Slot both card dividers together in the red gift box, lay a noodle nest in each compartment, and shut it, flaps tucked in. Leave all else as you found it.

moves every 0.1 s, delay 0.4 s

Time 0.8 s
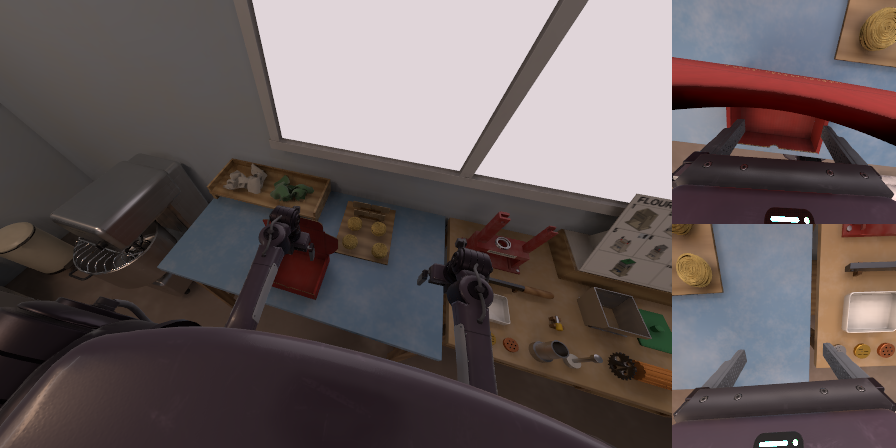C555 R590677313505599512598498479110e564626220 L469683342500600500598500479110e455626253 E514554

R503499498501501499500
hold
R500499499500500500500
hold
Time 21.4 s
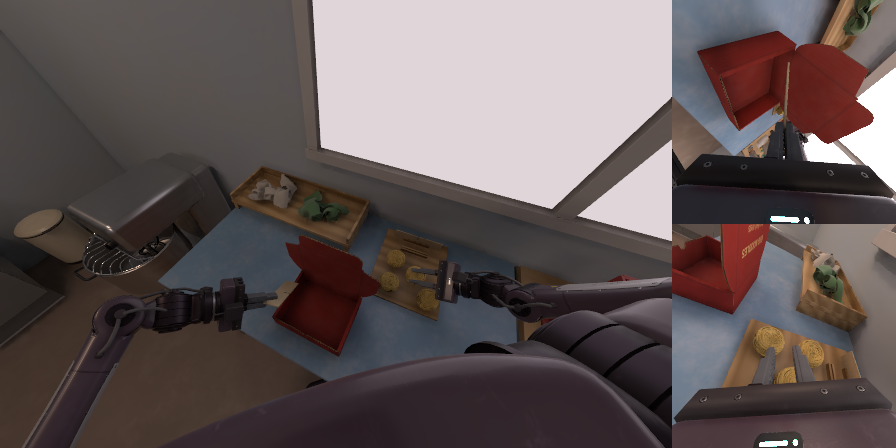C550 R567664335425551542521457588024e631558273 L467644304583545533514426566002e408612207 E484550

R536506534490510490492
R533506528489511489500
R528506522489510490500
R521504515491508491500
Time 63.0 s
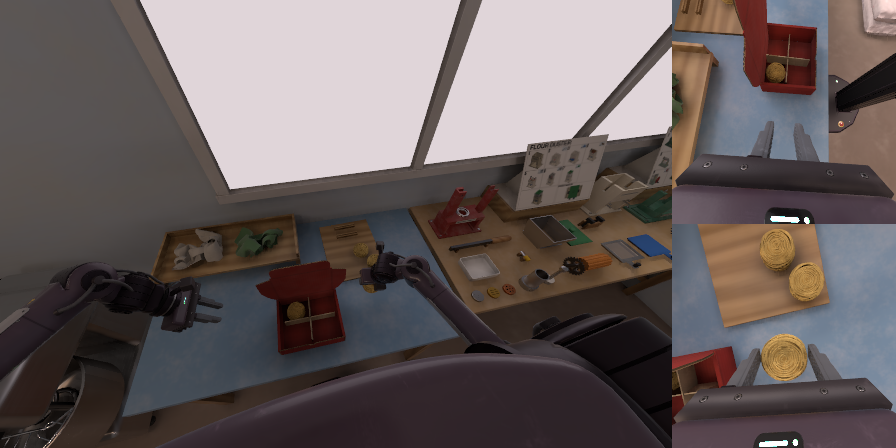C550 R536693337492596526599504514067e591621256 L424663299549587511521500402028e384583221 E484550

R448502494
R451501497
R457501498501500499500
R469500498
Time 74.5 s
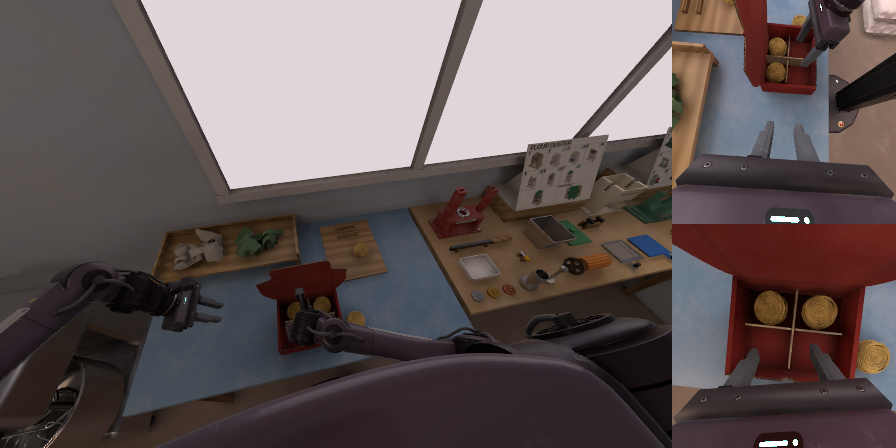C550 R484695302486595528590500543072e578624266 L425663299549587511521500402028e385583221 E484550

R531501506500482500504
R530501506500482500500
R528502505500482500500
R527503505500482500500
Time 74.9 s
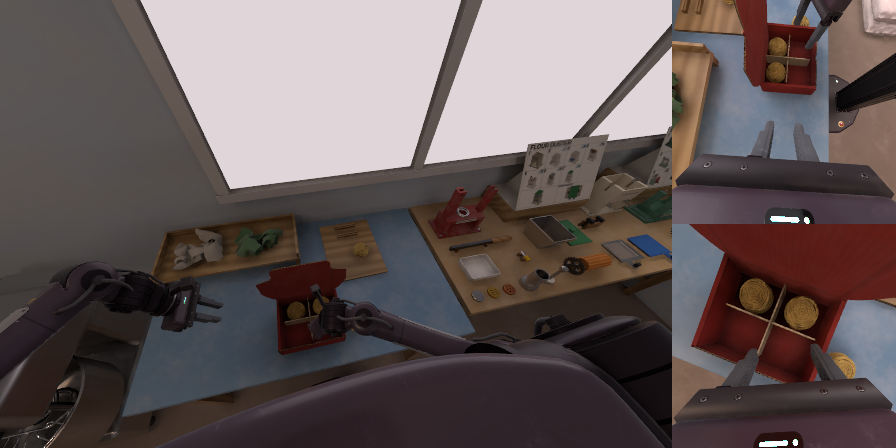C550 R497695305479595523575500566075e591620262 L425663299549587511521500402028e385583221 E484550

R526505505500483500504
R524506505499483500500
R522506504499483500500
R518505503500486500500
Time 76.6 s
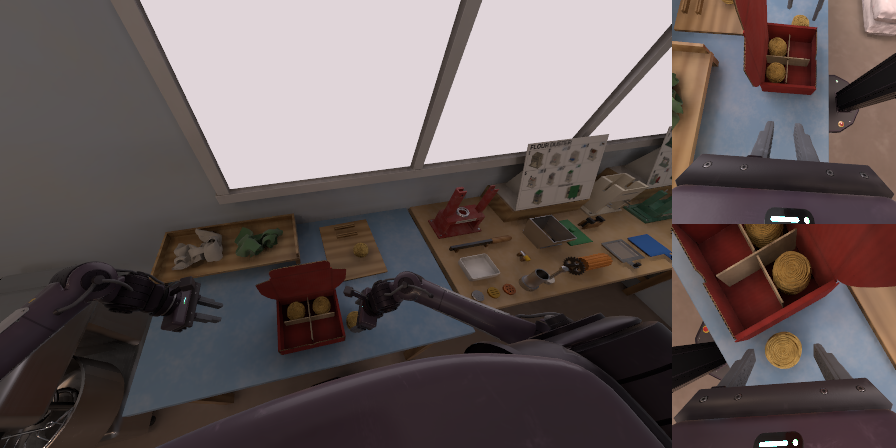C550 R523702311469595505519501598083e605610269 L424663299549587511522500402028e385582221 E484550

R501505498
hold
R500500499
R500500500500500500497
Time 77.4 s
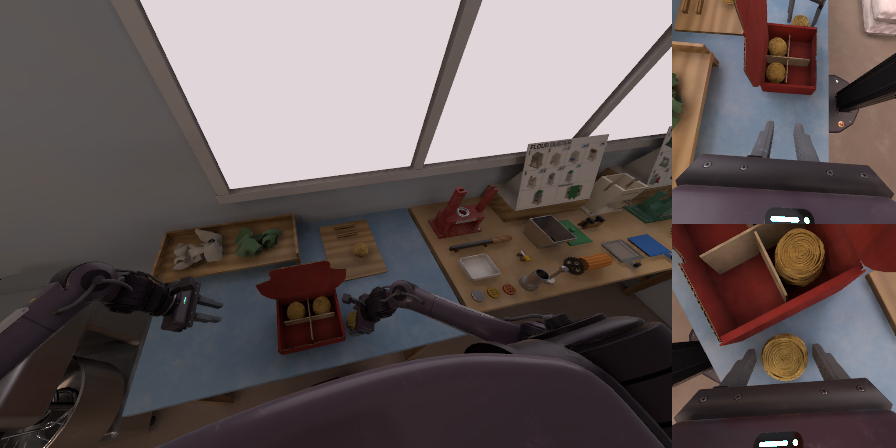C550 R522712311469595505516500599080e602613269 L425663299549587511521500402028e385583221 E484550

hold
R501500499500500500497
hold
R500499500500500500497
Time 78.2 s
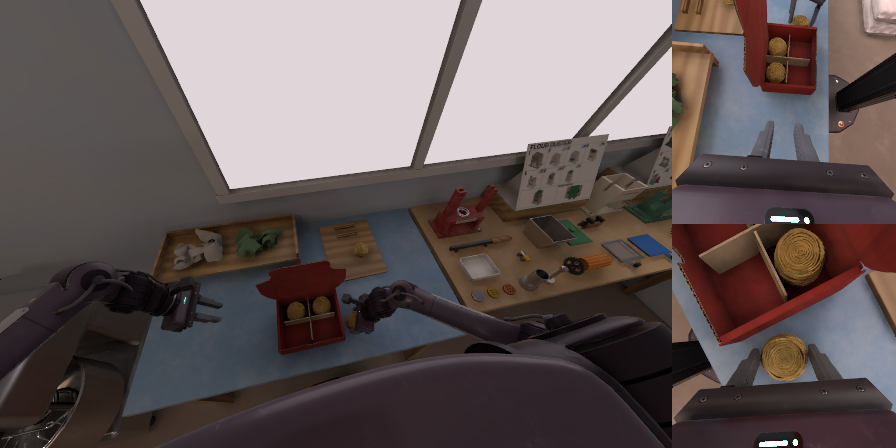C550 R522712311470595505516500599068e601613269 L425663299549587511521500402028e385583221 E484550

R501490499
R501481499
R501474499
R500469499500502500500
R497465499500508500500
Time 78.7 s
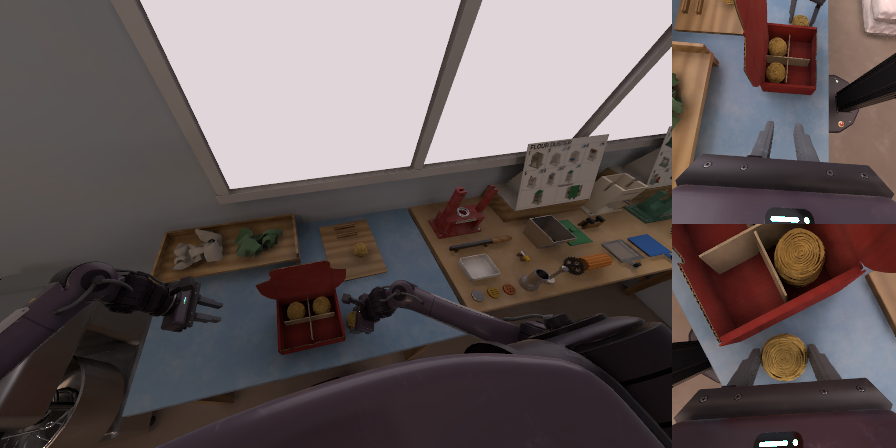C550 R522712311470595505515500599066e602613269 L425663299549587511521500402028e385582221 E484550

R493467498500514500500
R484478497500517500500
R477492496500518500500
R473500495500518501500
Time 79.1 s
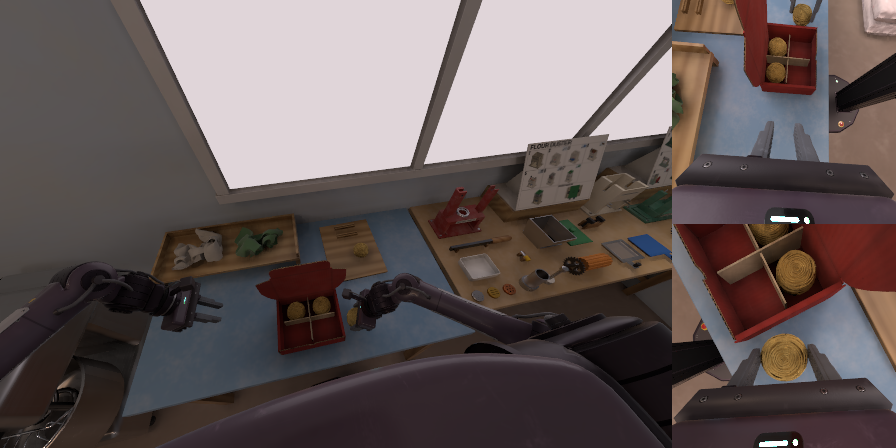C550 R522701311470595505517500599066e605610269 L425663299549587511521500402028e385582221 E484550

R472503493500518500500
R472503493500518500500
R472502493500518500500
R472501493501518500500
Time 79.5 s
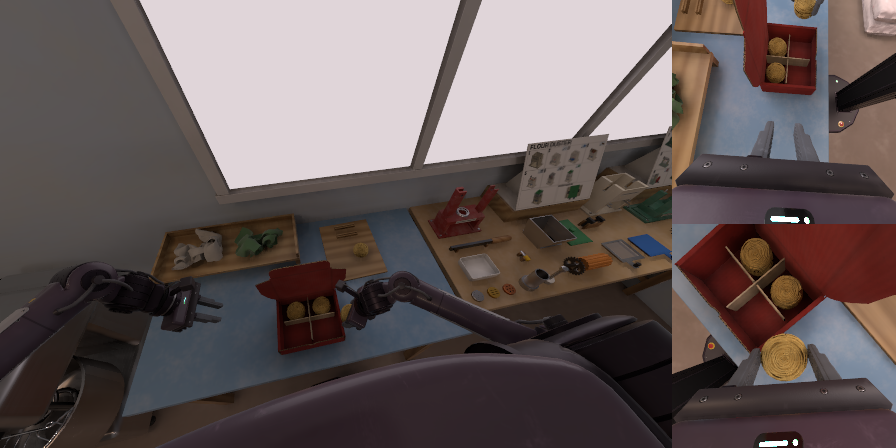C550 R515692310472595513540500592066e604612266 L424663299549587511521500402028e384583221 E484550

R472501494501518500500
R473502494500518500500
R472502494500518501500
R472501495501518501500
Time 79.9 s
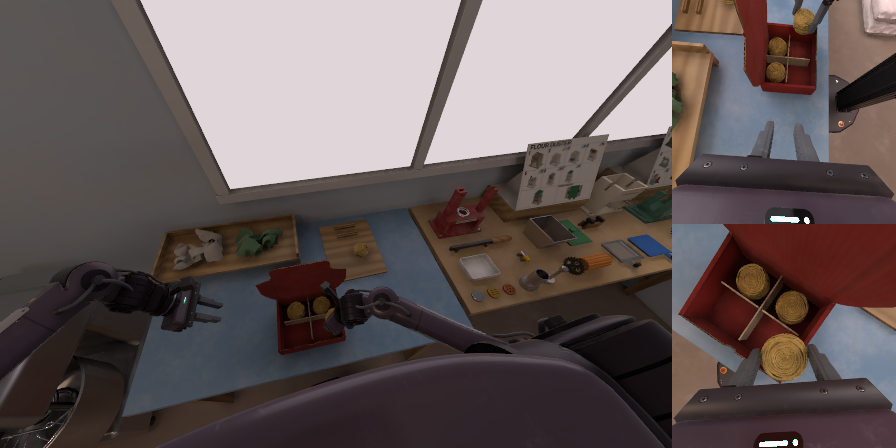C550 R503693307477595519564500577066e595619262 L425663299549587511521500402028e385582221 E484550

R472501495501518500500
R472501493500518500500
R473501493500517500500
R479501494500513500500
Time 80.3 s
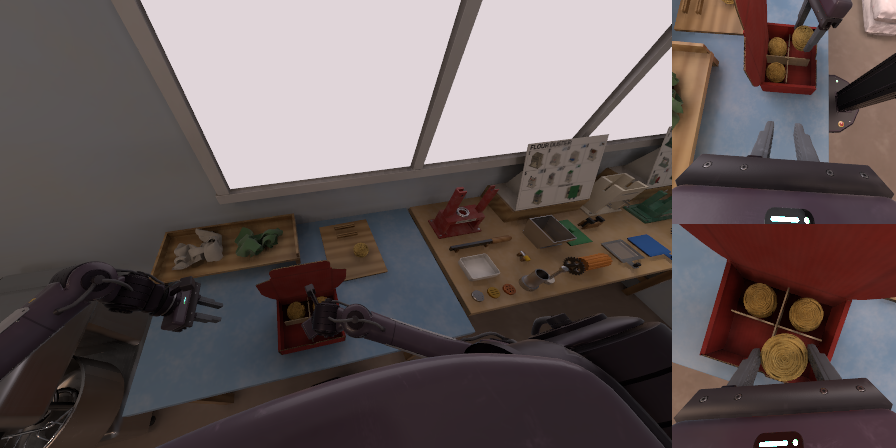C550 R490694304483595525583500556066e584623264 L425663299549587511522500402028e385583221 E484550

R485501496500509501500
R493500497500505501500
hold
hold
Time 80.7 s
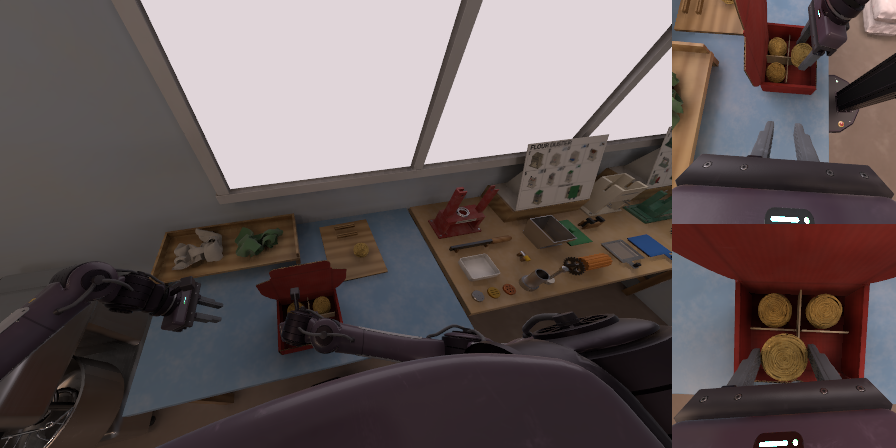C550 R478695301491595529595499531066e570625268 L425663299549587511521500402028e385583221 E484550

hold
hold
hold
R501509501
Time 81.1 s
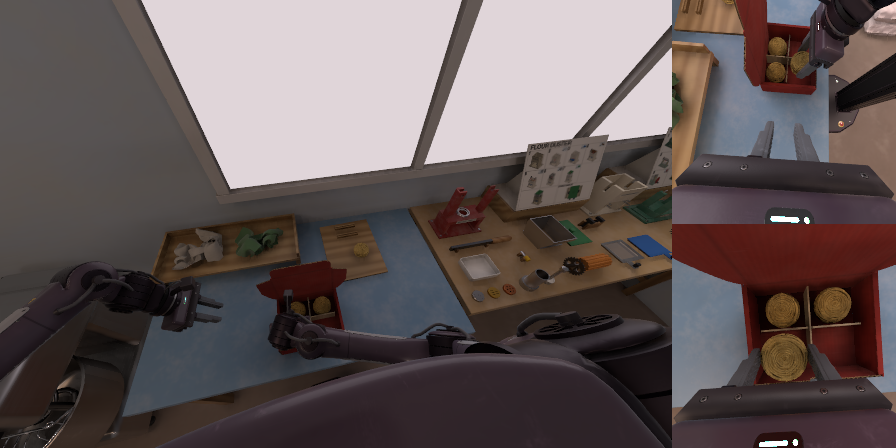C550 R474696300493595530597500522066e565625269 L425663299549587511522500402028e385583221 E484550

R502519501
R502527500
R501530499e489499501
R501525499
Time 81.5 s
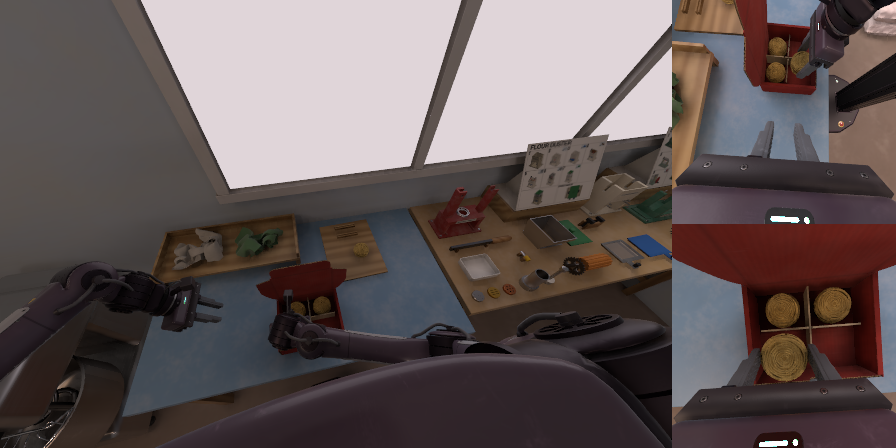C550 R473696300493595530597500523066e565625269 L425663299549587511521500402028e385583221 E484550

R502517500501500500504
R501509499
hold
hold
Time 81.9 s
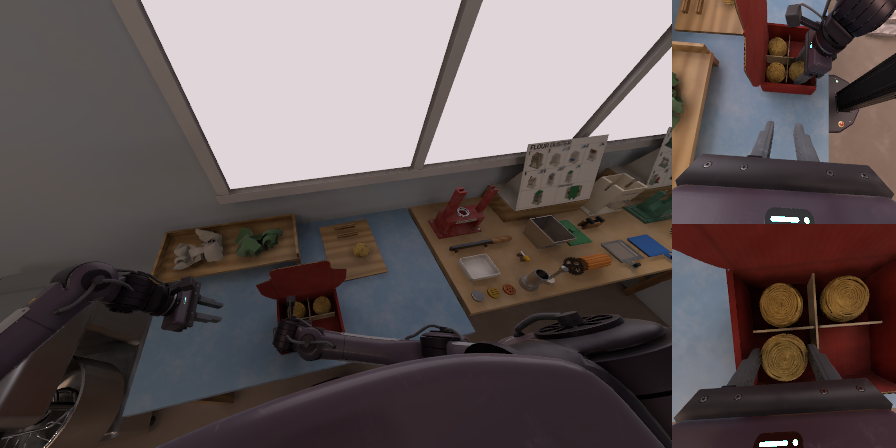C550 R473709301493595530597500523066e562626268 L425663299549587511522500402028e385583221 E484550

hold
hold
hold
R502499500
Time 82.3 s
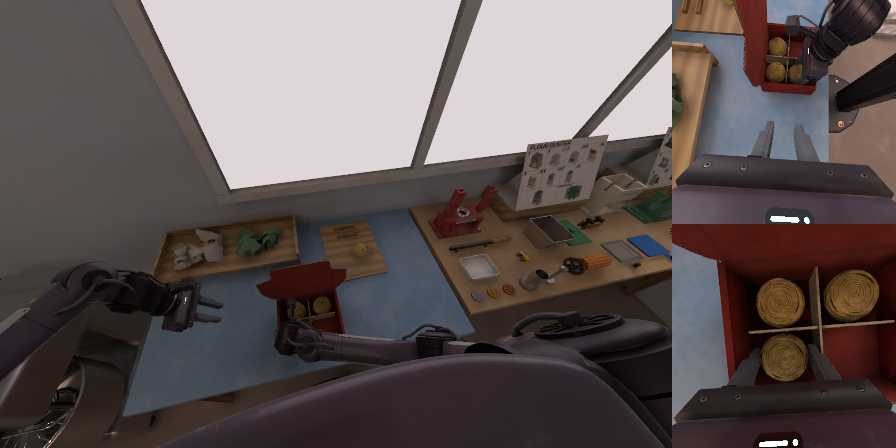C550 R473712301494595531597499523070e559625269 L425663299549587511522500402028e385583221 E484550

hold
hold
R501499499
hold
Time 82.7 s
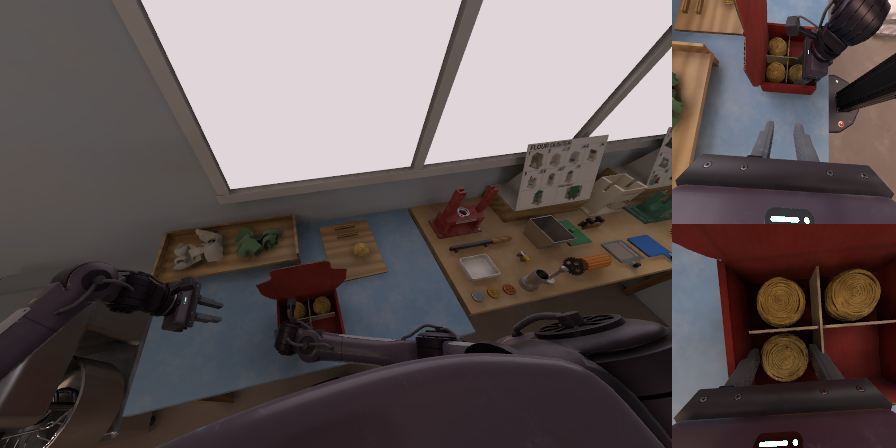C550 R474712301493595531597499523070e560625268 L425663299549587511521500402028e385583221 E484550

hold
hold
R501489499
R501478499
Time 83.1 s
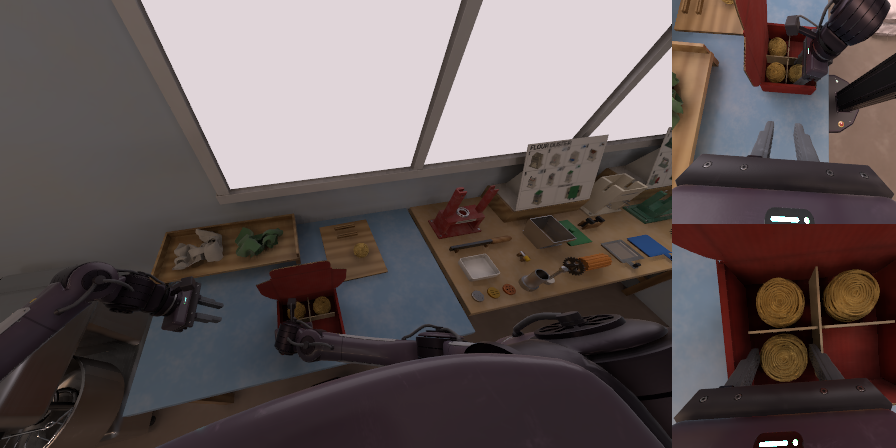C550 R474712301493595531597499523070e560625268 L425663299549587511521500402028e385583221 E484550

R501471499
R504469500500500500504
R515472502
R530479506500500500503
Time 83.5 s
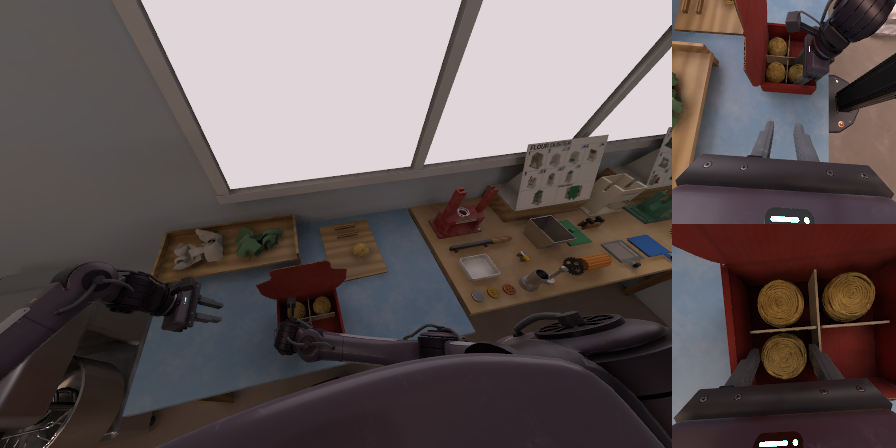C550 R474709301493595531597500523070e561625268 L425663299549587511522500402028e385583221 E484550

R542489508
R550496508
R553500509
R552502510
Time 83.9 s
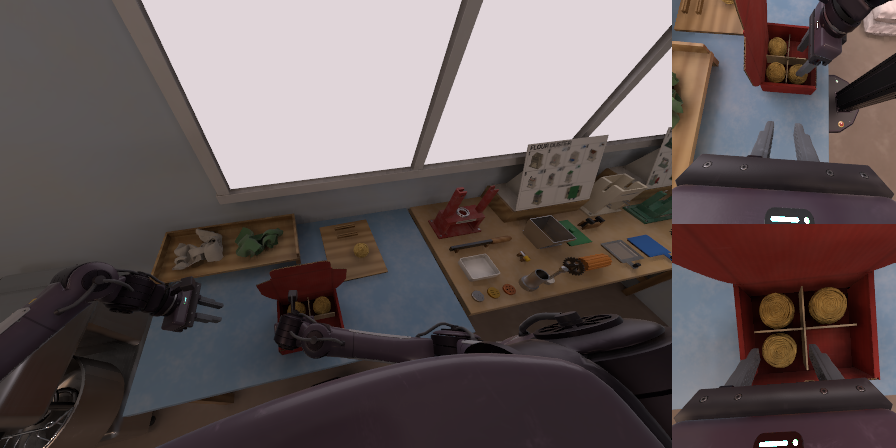C550 R478696302493595530597500523074e567625269 L425663299549587511522500402028e385583221 E484550

R551501510500501500503
R551500511500501500504e531488481
R551500512
R551499514500500500506
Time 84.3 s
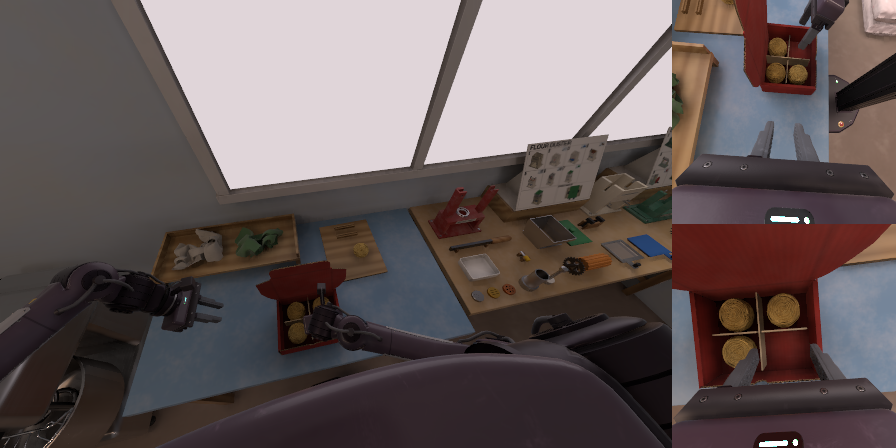C550 R499695306493595530597500523073e585622264 L425663299549587511521500402028e385583221 E484550

R549500519
R546501526
R537501534e500500502
R526502541500500499503e491506513
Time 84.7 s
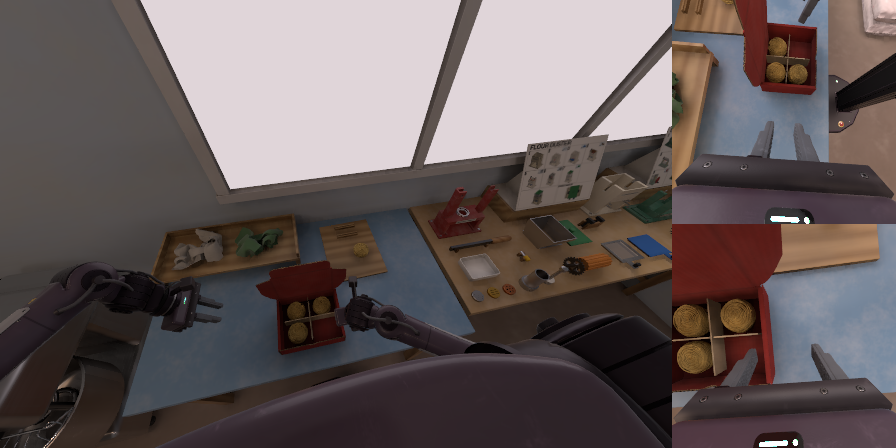C550 R521695312493595530597500522079e600617256 L425663299549587511521500402028e385583221 E484550

R515504548e482511522
R505504549
R498501550
R495499551
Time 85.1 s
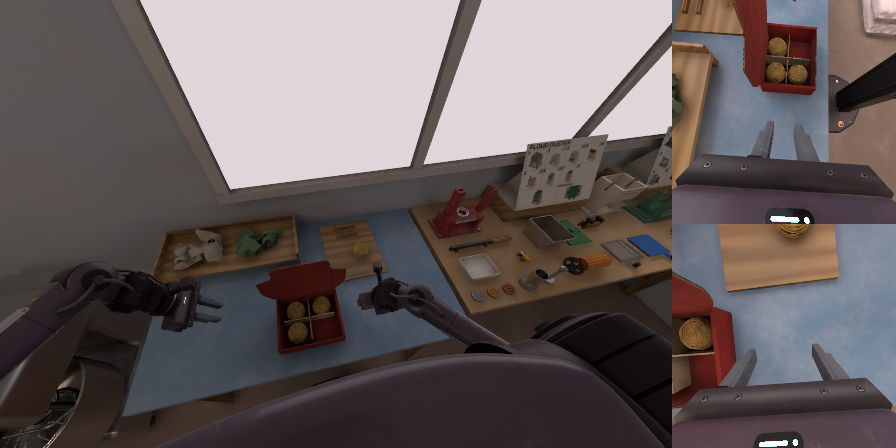C550 R538695326493595530597500523082e604614251 L424663299549587511522500402028e384583221 E484550

R493501551
R492504549500500500503
R492503549
R492501549
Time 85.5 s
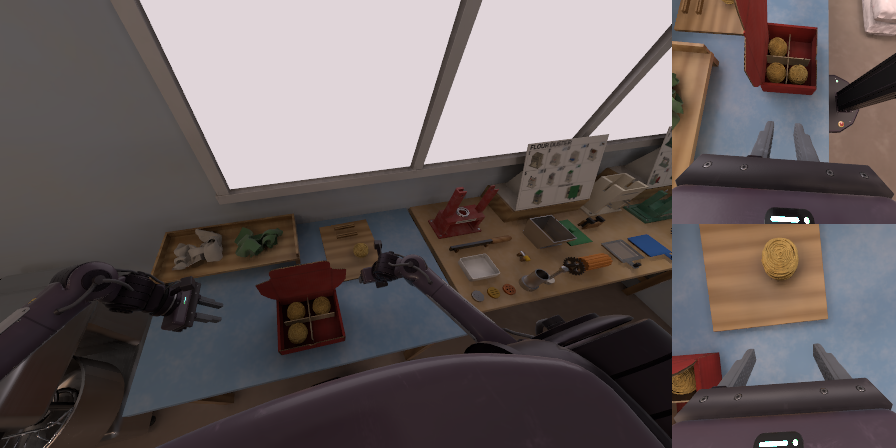C550 R539697348493595530597500523082e594619261 L425663299549587511522500402028e385583221 E484550

R492500546
R494500540
R496500529501500500500
R498499517
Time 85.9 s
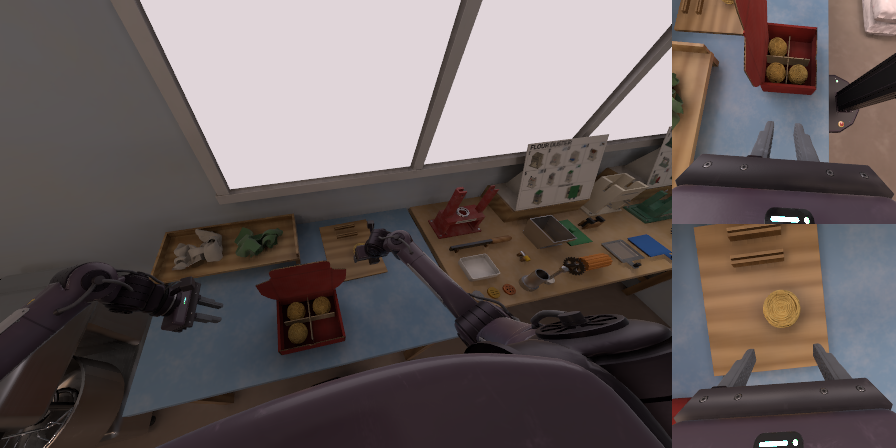C550 R535698371494595529597500523085e581619279 L425663299549587511522500402028e385582220 E484550

R500499507
hold
hold
hold
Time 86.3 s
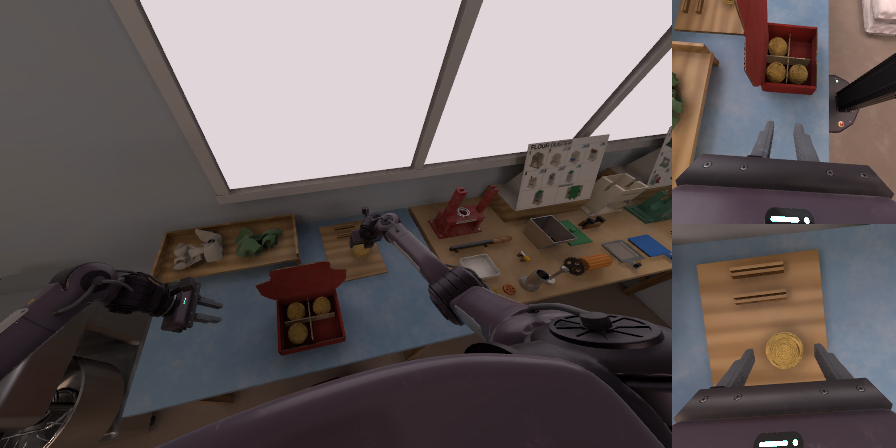C550 R532699386493595530597500523085e570612294 L425663299549587511522500402028e385582220 E484550

hold
R502509497
R503519495500500501500
R503521494
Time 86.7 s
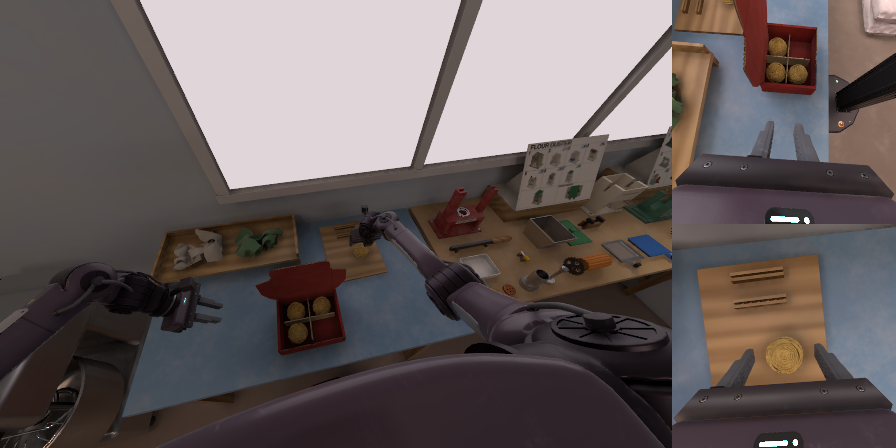C550 R532699388493595530597499523085e568611296 L425663299549587511522500402028e385582220 E484550

R501517496500500500497
R500511497
R501505498
R501502498501500501497
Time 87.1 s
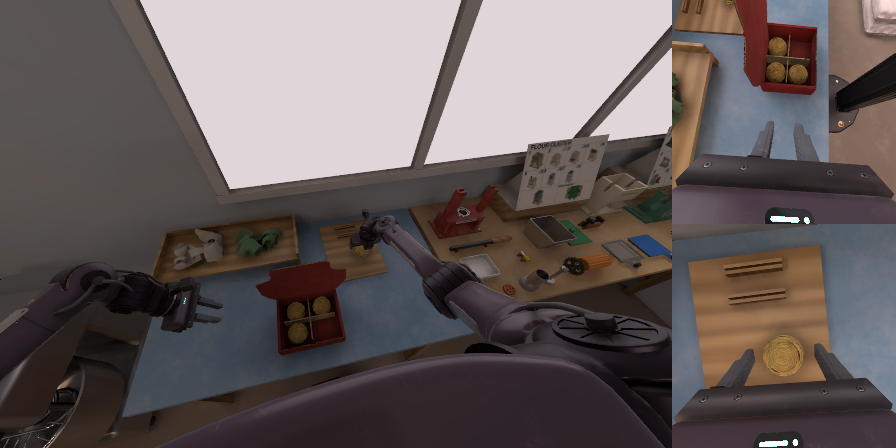C550 R532705387493595530597500523085e566611296 L425663299549587511521500402028e385582220 E484550

hold
R501499498500500500500
R501498498500500500497
R501498499500500500500
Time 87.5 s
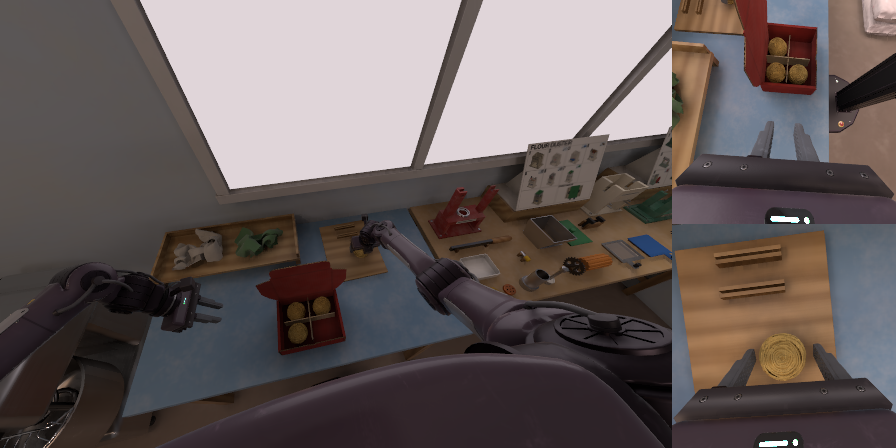C550 R532710386493595530597500523079e563610298 L425663299549587511521500402028e385582220 E484550

R501499499500500500497
hold
R501498498500500500497
hold
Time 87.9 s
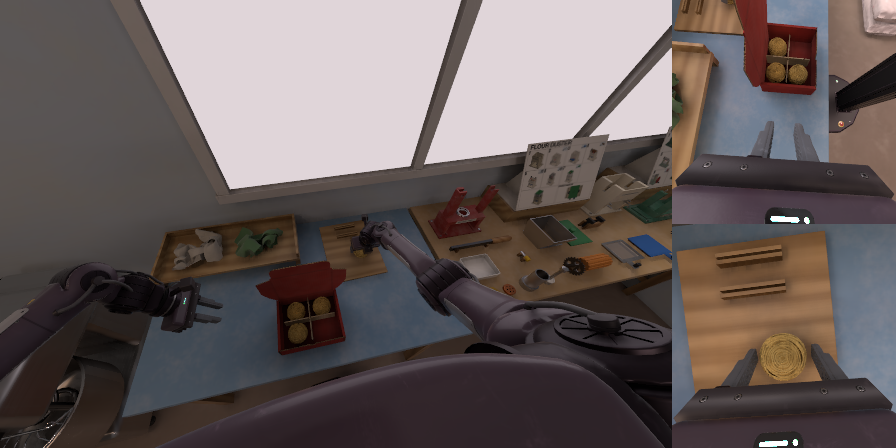C550 R532710386492595530597500523076e563610298 L425663299549587511522500402028e385582220 E484550

R501499498500500500497
R501499498
R501499498500500500497
hold
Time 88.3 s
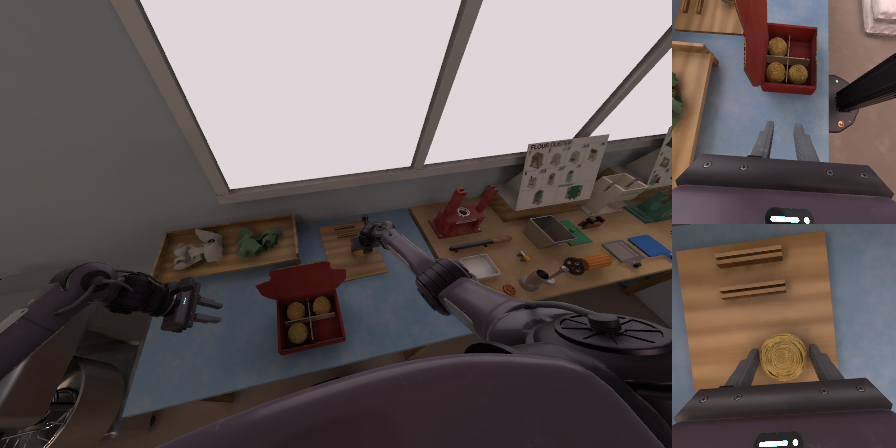C550 R532710386493595530597500523070e563610298 L425663299549587511521500402028e385582220 E484550

R501498499
R501491499500500500497
R501482499
R502476497
R502472494
R503472481e523509482
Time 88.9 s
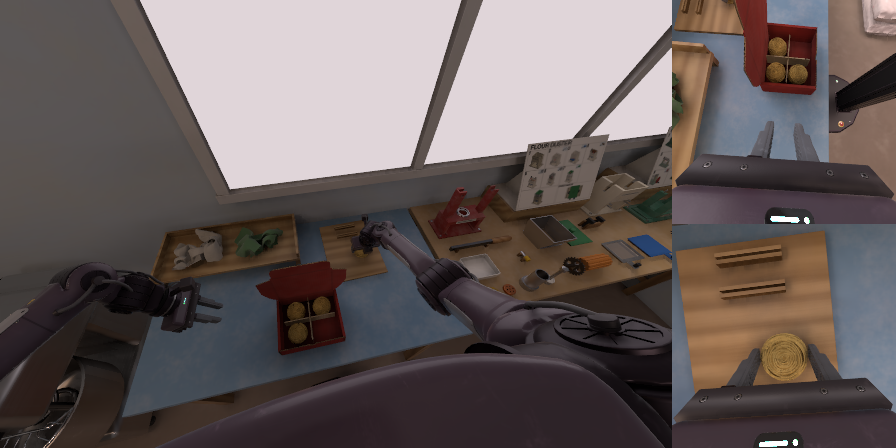C550 R532710386493595530597500523067e563610298 L425663299549587511521500402028e385582220 E484550

R506477466
R510488453
R510497446
R510500444
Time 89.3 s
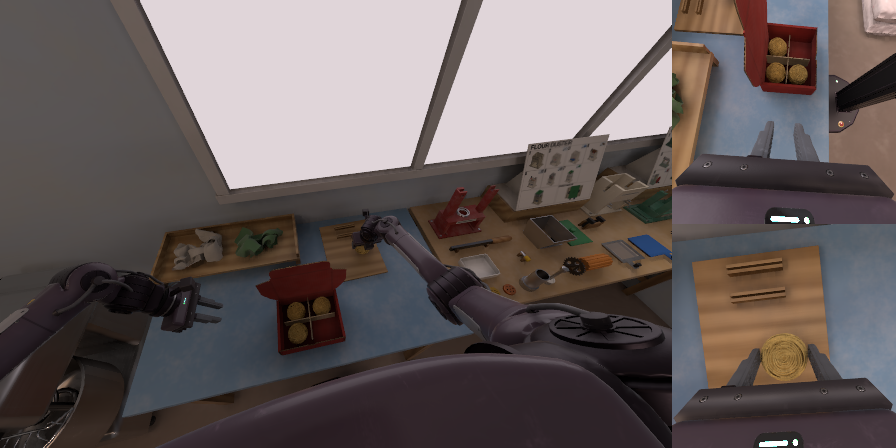C550 R533700385493595530597500523067e570613293 L425663299549587511521500402028e385582220 E484550

R511499445
R509499446
R507500446
R503501445e526490467
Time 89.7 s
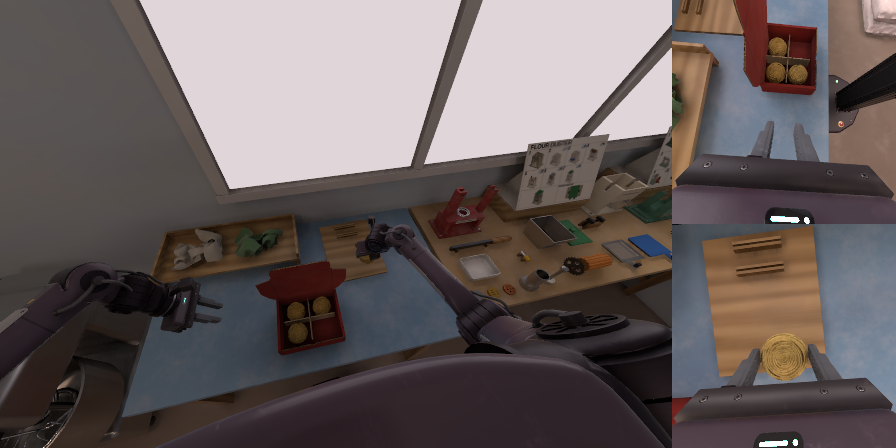C550 R536694367493595530597500523067e584619277 L425663299549587511521500402028e385582220 E484550

R498500444e525487472
R488500448
R477500453
R464501461
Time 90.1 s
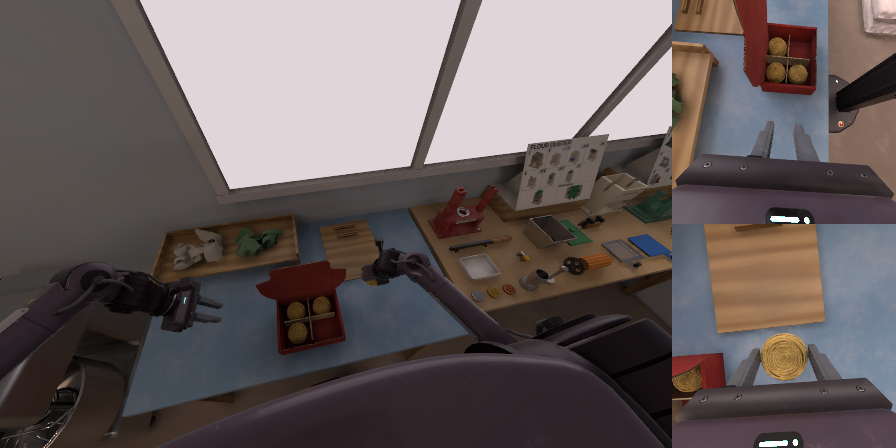C550 R540693343493595530597500523067e596618259 L425663299549587511521500402028e385582221 E484550

R455502469
R449503479
R447504485
R448503487
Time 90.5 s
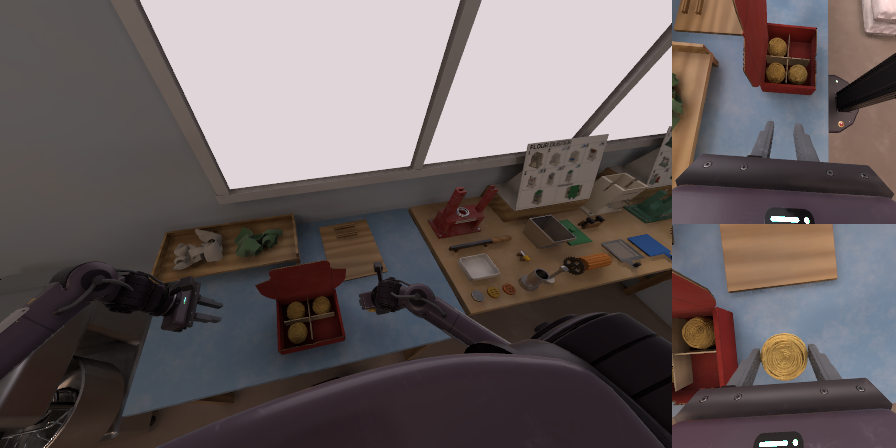C550 R535693321493595530597500523067e605613250 L424663299549587511521500402028e384583221 E484550

R453502488
R466501491
R480500494
R491499496
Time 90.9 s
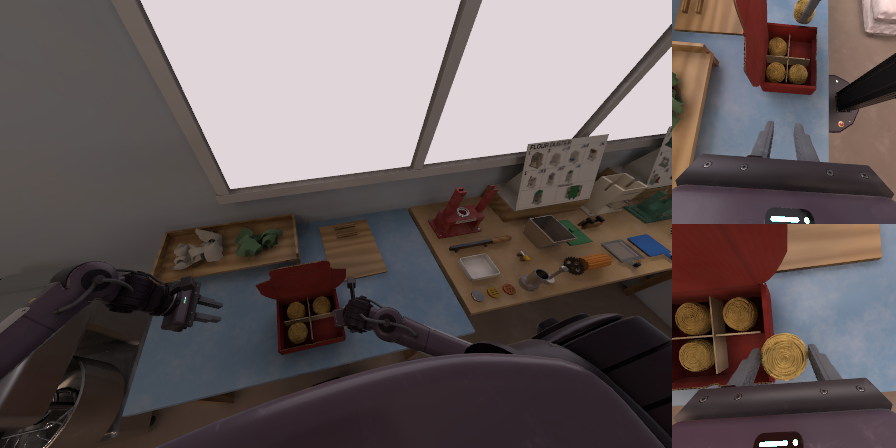C550 R514695310493595530597500522067e597618257 L425663299549587511521500402028e385583221 E484550

hold
hold
hold
hold
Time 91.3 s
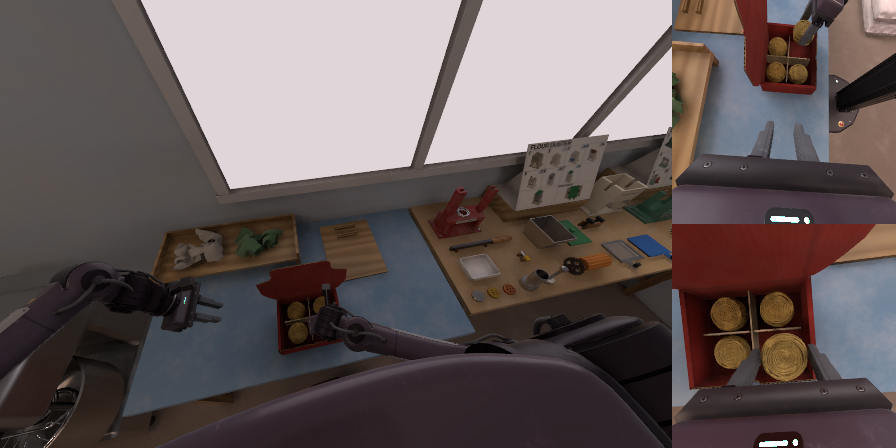C550 R498696306493595530597500523067e587622263 L425663299549587511522500402028e385582221 E484550

R499509500
R498520501
R499526502e490502504
R501527501
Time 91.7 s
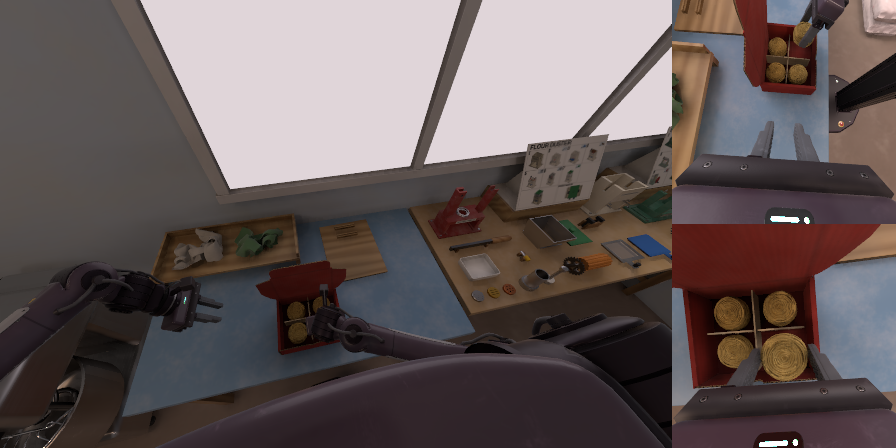C550 R498696305493595530597500523067e586622263 L425663299549587511522500402028e385583221 E484550

R501523500
R501517499500500500504
R501508499
hold
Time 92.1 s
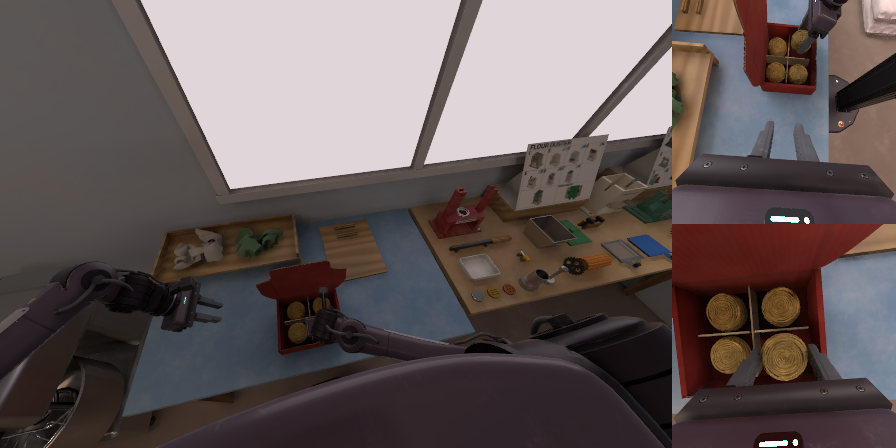C550 R497703306493595530597500523067e583623264 L425663299549587511522500402028e385583221 E484550

hold
hold
hold
hold
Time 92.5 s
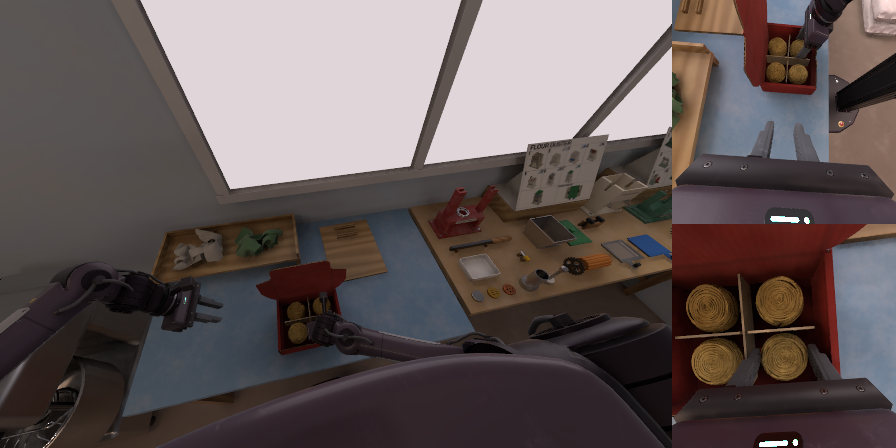C550 R497711306493595530597500523067e580624264 L425663299549587511521500402028e385583221 E484550

hold
hold
hold
R501490499
R500479498
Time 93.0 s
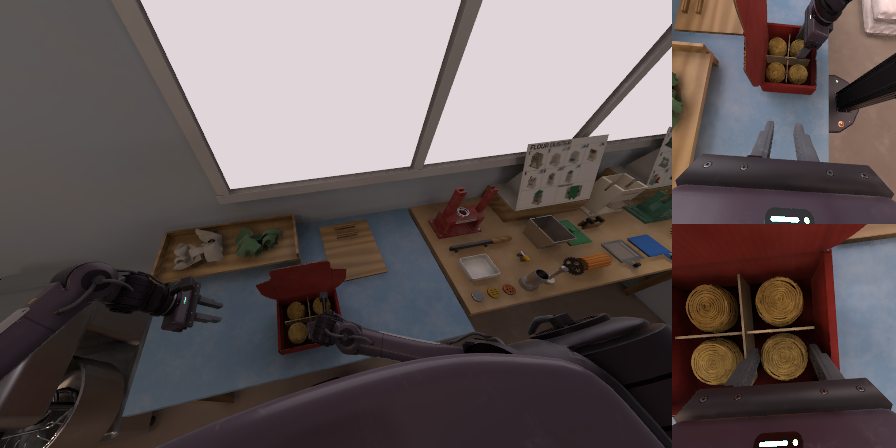C550 R497711306493595530597500523071e580624264 L425663299549587511522500402028e385583221 E484550

R500472498
R502470499500499501493
R505470502501495506500
R508471505502491511487
R510473505503489513500e530489482
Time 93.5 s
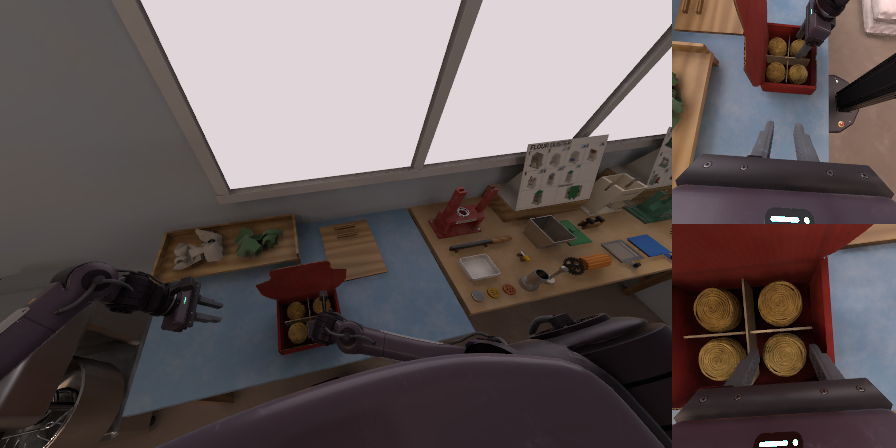C550 R497707306493595530597500523071e582623264 L425663299549587511521500402028e385583221 E484550

R510473504504487513491e529487487
R510473504505486511500e528485493
R510473505506486509494
R509473505506486508500
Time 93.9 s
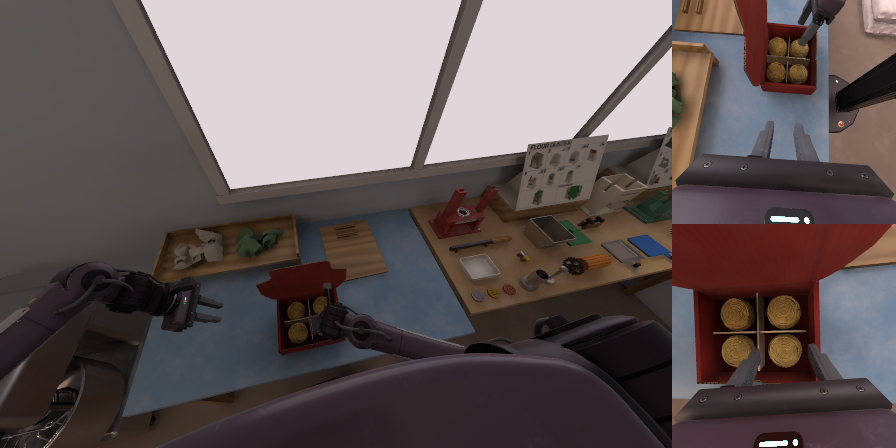C550 R498694307483594530595508530061e591621260 L425663299549587511521500402028e385583221 E484550

R509473505507485507495 L502499500
R509474505508485506500 L507498506
R508476504508485506495 L513498513
R507476505508485506500 L518497518
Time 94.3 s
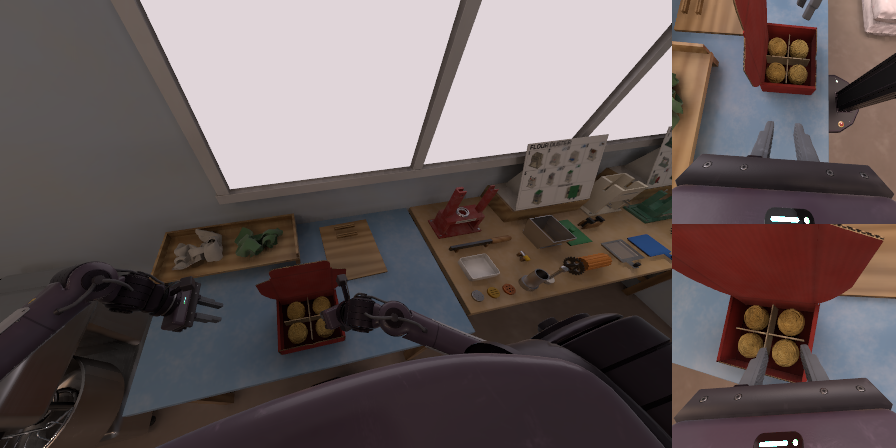C550 R502682309461587531584520550046e604614257 L424663299549587511522500402028e385583221 E484550

R506476506508485505495 L520497521
R505477507509485504500 L520496522501499500500
R504477509509485504497 L520497522
R504478509509485504500 L519497521
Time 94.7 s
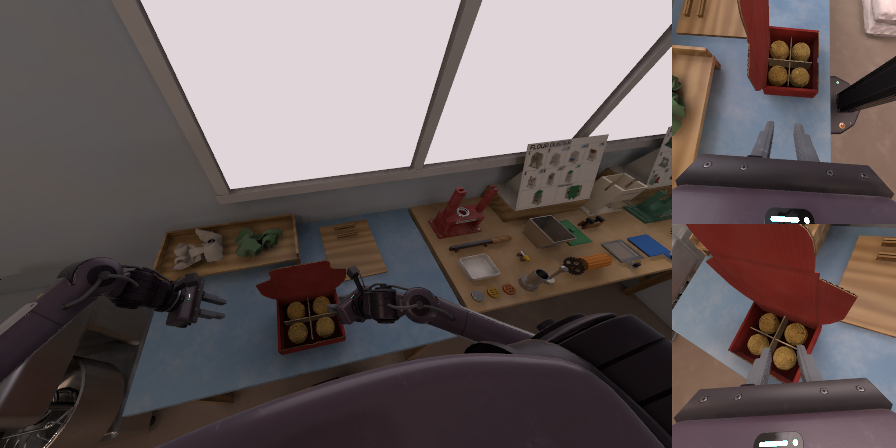C550 R505670312446579529568521570036e614605260 L427663303549587511521500402028e386584224 E484550

R503479511509485504500 L518497521
R501481513509485503500 L515498517
R498482515508484503500 L511498512
R496484516507483503500 L506498506501500500500
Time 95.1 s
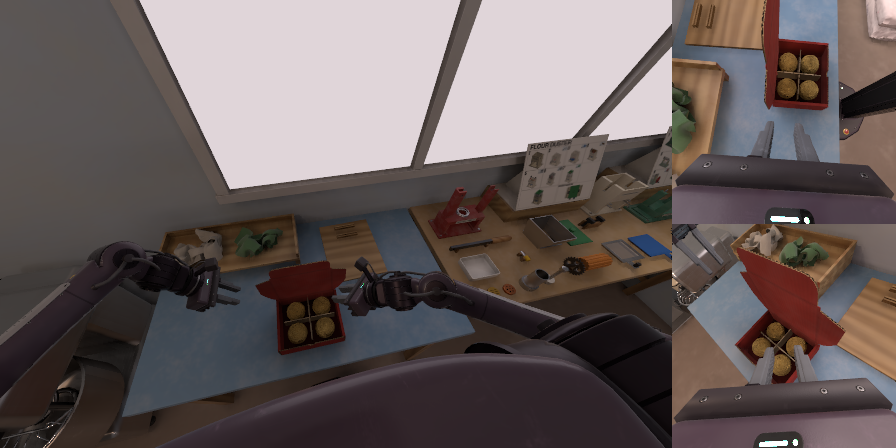C550 R507660315434571525549515586028e620596264 L435662312549587512522501403028e389588233 E484550

R494486517506483503500
R493489517504483501500
R493491517503483500500
R492493516502483499500
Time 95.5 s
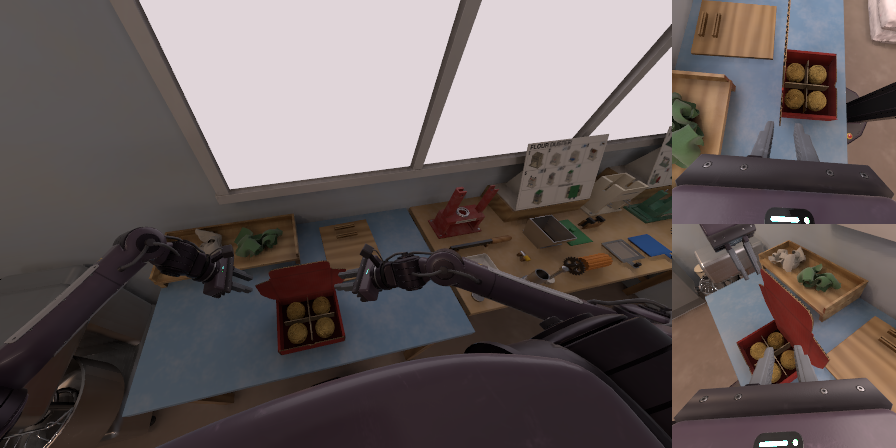C550 R507651321425564517526505596028e622591270 L442661320549587512522500403028e393590241 E484550

R491494515501483498500
R493495511500486498500
R496497507500490498500
R498498502
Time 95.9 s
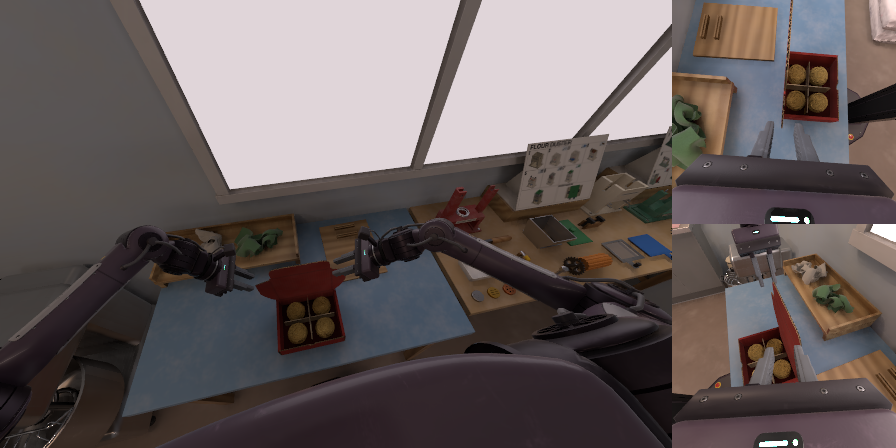C550 R504647329421562501500499600028e616594280 L442661321549587512522501403028e393590241 E484550

hold
R501499498500500500500
hold
hold
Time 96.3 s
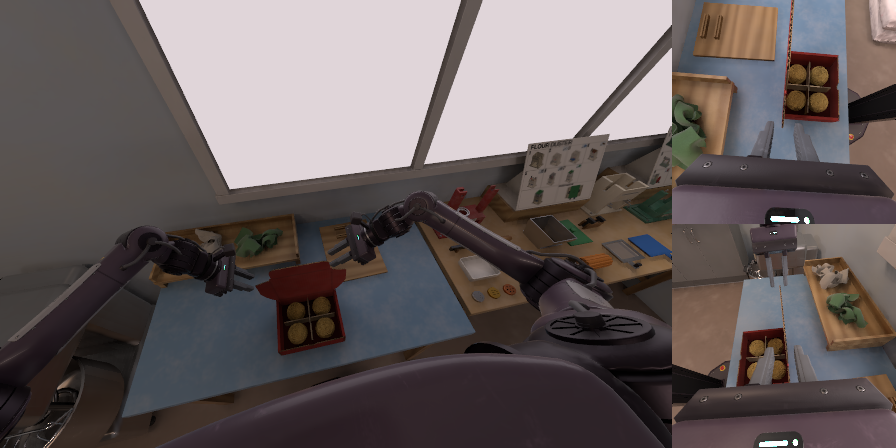C550 R501645334424564484479499598028e606595291 L442661321549587512522501403028e394590240 E484550

hold
hold
hold
R500499498 L500499498
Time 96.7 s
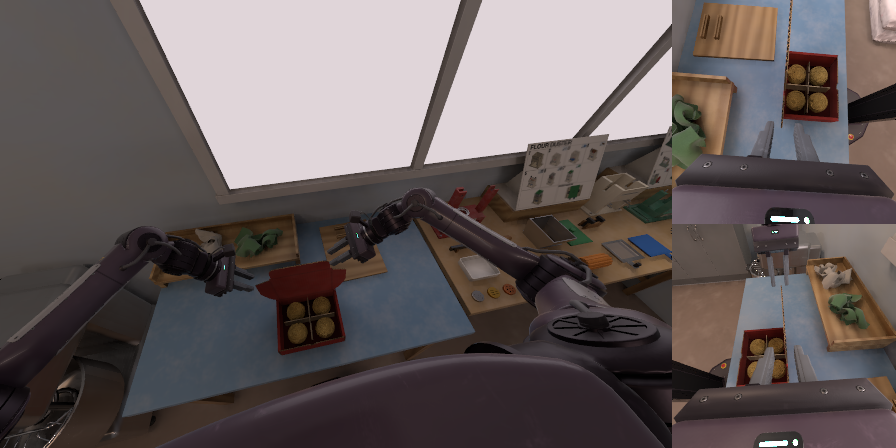C550 R501645335425564484478498597028e605595292 L442661321549587512522501403028e393590241 E484550

R500499498
L500499498
hold
hold
